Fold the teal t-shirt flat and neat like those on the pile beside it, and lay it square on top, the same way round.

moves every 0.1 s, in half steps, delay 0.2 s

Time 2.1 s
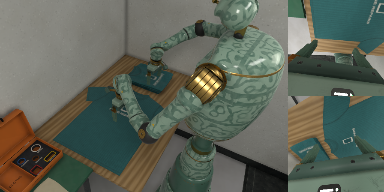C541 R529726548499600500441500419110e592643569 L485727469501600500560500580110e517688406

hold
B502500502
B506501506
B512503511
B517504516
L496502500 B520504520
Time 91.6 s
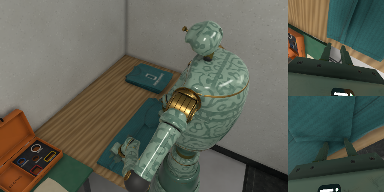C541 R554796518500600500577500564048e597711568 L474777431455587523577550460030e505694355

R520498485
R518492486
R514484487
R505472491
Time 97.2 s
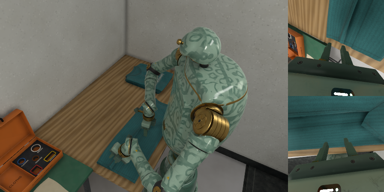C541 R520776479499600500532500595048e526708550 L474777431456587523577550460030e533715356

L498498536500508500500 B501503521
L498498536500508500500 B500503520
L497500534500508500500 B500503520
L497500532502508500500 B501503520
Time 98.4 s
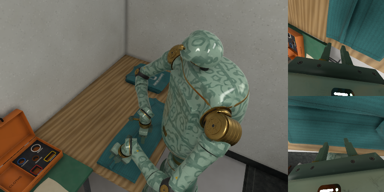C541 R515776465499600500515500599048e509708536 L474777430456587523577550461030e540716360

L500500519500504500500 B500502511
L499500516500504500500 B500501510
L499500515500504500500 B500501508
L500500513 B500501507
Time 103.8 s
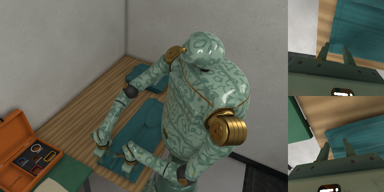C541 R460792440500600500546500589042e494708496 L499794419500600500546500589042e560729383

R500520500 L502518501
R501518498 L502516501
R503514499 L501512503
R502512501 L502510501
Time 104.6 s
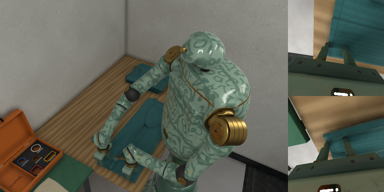C541 R460798439499600500546500589042e496709492 L499799419500600500546501589042e560728383

R503504503500500500490 L503504503501500498491
R502504505500500500500 L503504503
R504504506501500498497 L505504504500498500497
R503504508 L505504504
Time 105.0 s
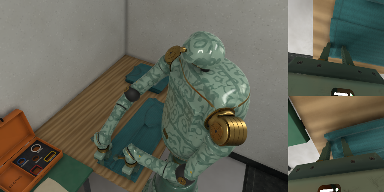C541 R460798440499600500546501589033e496709493 L499799420500600500546500589033e559728383

R503504508500500500495 L503504503500500500495
R503504508 L505504504
R503504508503500499496 L505504504500500500496
R503504508 L505504504
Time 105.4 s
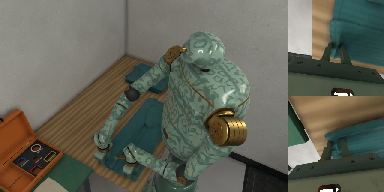C541 R460798440500600499546501589026e496710494 L499799421500600500546501589026e560729384

R504504506500500500495 L505504504501500498495
R503504508 L504504506
R503504508501500498495 L504504506500500500495
R503504508
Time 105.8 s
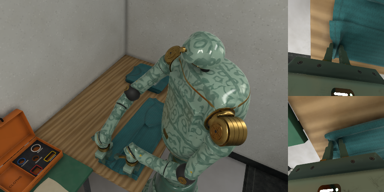C541 R461798441499600499546501589019e496710496 L500799421500600500546500589018e560729384

R503504508502500501495 L505504504500500500496
R503504508 L504504506501500498500
R503504508 L504506506
L505504504
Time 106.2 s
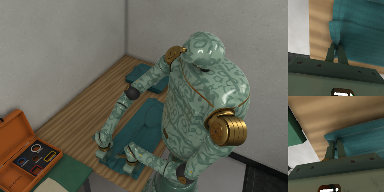C541 R461798442499600500546500589010e496710497 L500799422499600499546501589012e560729385

R502504505501500498500
hold
R501504503500500500497 L502504501500500500496
R503504503500500500505 L504504501
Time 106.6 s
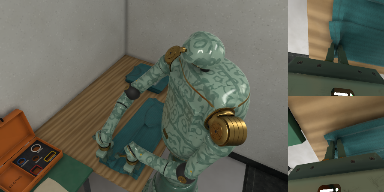C541 R461798443500600500546500589010e496710497 L500799423500600500546500589012e560729385

R502504505501500498510
hold
R501504503500500500492
hold
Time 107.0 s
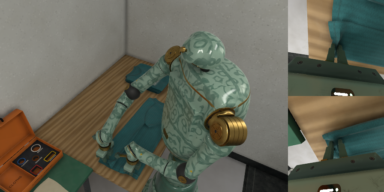C541 R461798443500600500546500589016e496710497 L501799423499600499546501589009e561729385

hold
hold
L504506501501500498495
L504506501501500498495
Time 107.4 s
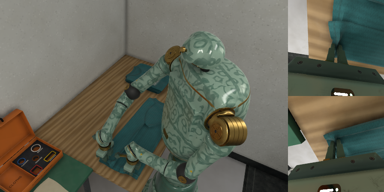C541 R461798443500600499546501589007e496710498 L501799423499600499546501589009e561729385

hold
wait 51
L502504501e491498486
Le475492466
L502504501e464484456
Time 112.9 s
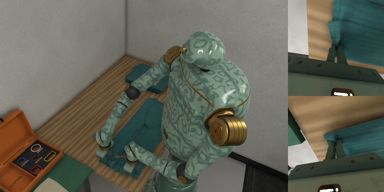C541 R461798443500600499546501589007e496710498 L501799423500600499546501589008e560729384

Le457480455
L502504501e455476456
Le453474462
Le453470467
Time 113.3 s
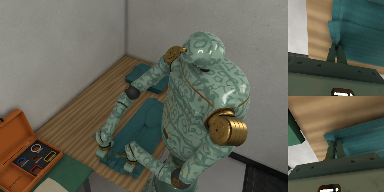C541 R461798443500600499546501589007e496710498 L501799423499600499546501589008e551725375

Le453466473
R501496503 L504496501e466474478
R502482505 L505482504e485486483
R505470510 L506470507
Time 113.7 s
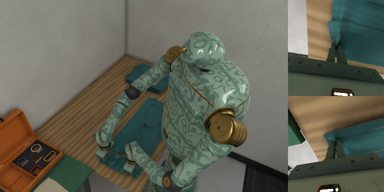C541 R462798443500600499546501589006e496710498 L501798423500600499546501589008e542719369

R508462514 L509462514
R510458519 L511458517
R511454521 L511454521
R512452524 L514452525
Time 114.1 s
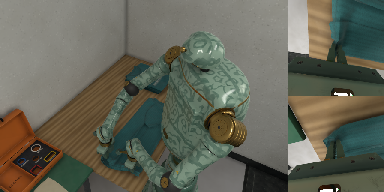C541 R463790446499600499546501589006e494708506 L502791426500600500546500589007e541717367

R515450527 L515450527
R518448531 L515448532
R518446535 L517446534
R518446537 L520444536
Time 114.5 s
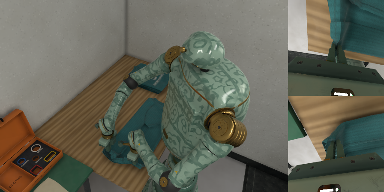C541 R466779452499600499546501589006e493704517 L505780432500600500546500589007e539717368

R520446536 L520446536
R520448536 L518450535
R518450535 L518450537
R519456533 L519456533
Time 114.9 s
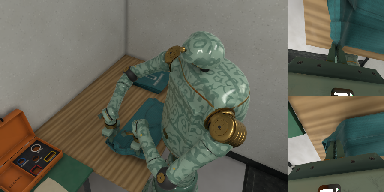C541 R470768460499600499546501589006e493699528 L509768439500600500546500589007e536715372

R517460533 L518460531
R515464527 L515464527
R513470522 L512470524
R509480516 L509480516
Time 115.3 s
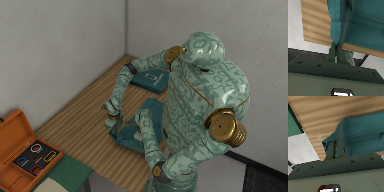C541 R473759466499600499546501589006e493693536 L513759446500600500546500589007e532712377

hold
hold
hold
hold
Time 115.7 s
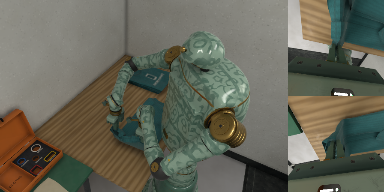C541 R475756469500600499546501589006e494692538 L514757448500600500546500589007e530711378

hold
hold
hold
hold
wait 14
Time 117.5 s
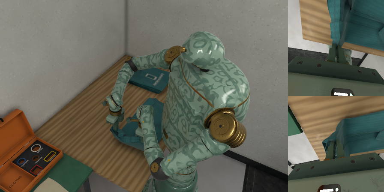C541 R474756468500600500546501589006e494692538 L514757448500600500546500589006e530711378

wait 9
R501500498 L500498500
R500500496 L501498498 B500500498
R498498495 L499498497 B500500497
R498498495500498500500 L500500496500498500500 B499500496
R498500493 L500500496500496500500 B499500494
R497500490500498500500 L500500496 B499501493
R496498488500496500500 L497500492500498500500 B499501492
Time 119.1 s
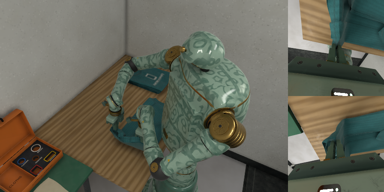C541 R474756468500600500546500589006e494692538 L514757448500600500546500589006e530711378

R497498486 L497500490500496500500 B499500491
R495500485500496500500 L497498490500494500500 B499500490
R494500487500496500500 L497498490 B499501488
R493500483500494500500 L497498490500496500500 B499501487
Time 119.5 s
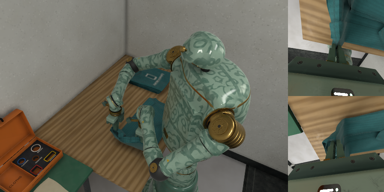C541 R475756468500600500546500589006e496693537 L514757448500600500546500589006e529711378

R494498479500494500500 L497500489500494500500 B499501487
R492498480502494501500 L497500489500494500500 B498501486
R492500479500494500500 L495498488500494500500 B498500484
R492500477500494500500 L496498486499494502500 B498500483
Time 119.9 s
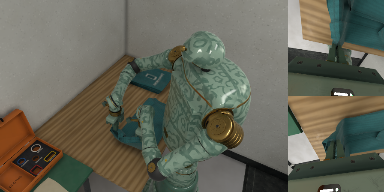C541 R474756468500600500546500589006e498693536 L514757448500600500546500589006e527711377

R492498477499494502500 L496500486500492500500 B498501483
R490498475499492502500 L496500484500492500500 B498501482
R491498473500492500500 L496500483500492500500 B498501481
R490500473500492500500 L496500485500492500500 B498501480
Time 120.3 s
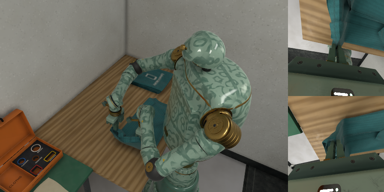C541 R475756468500600500546500589006e502694535 L514757448500600500546500589006e524711377

R490500473500492500500 L495498485500492500500 B498501479
R488498471500492500500 L496498483500492500500 B498501478
R488498469500492502500 L496500481500492500500 B498501478
R489498468500490502500 L495500481500492500500 B498501478
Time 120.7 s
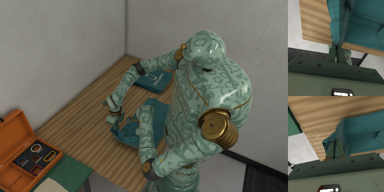C541 R474756468500600500546500589006e506695533 L514756448500600500546500589006e521710377

R489498468500490500500 L493500481500490500500 B497501477
R488500468500492500500 L495500481500490500500 B497501477
R488500468500490500500 L494498481500492500500 B498502476
R488498466500490500500 L494498481500492500500 B498502476
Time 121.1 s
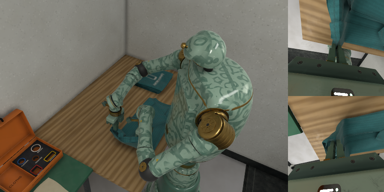C541 R474756468500600500546500589006e510695531 L514757448500600500546500589006e517710376

R487498467500490502500 L494500479500490500500 B497501476
R486500467500490502500 L495500480500490500500 B497501475
R488498467498490500500 L495500480498490500500 B497501475
R487498466498490500500 L493500480498490500500e505502482 B497501475
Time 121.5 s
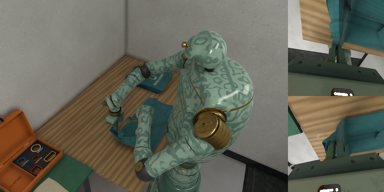C541 R474756468500600500546500589006e515695528 L514757448500600500546500589006e514709376

R486500466500490502500 L492500480500490500500 B498501475
R488500466500490502500 L494498478500490500500 B498501475
R489498466500492500500 L495498480500490500500 B497501476
R489498466500492500500 L495500480500490500500 B497502475
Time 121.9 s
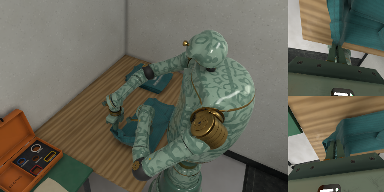C541 R474756469500600500546500589006e519695525 L514757448500600500546500589006e510709376

R488498467500490500500 L495500480500490500500 B497502476
R487498465500490500500 L492498479500492500500 B498501476
R487500467500490502500 L494498480500492500500 B498501476
R486500469500490502500 L494500483500490500500 B497501477
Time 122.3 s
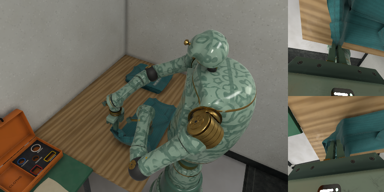C541 R475756468500600500546500589006e524695521 L514757448500600500546500589006e506709376

R488498469500492500500 L496500482500490500500 B497501477
R491498469498492500500 L497498482500492500500 B498501478
R489500470498492502500 L495500483500492500500 B498501479
R488500472500492502500 L493500483500492500500 B498501479
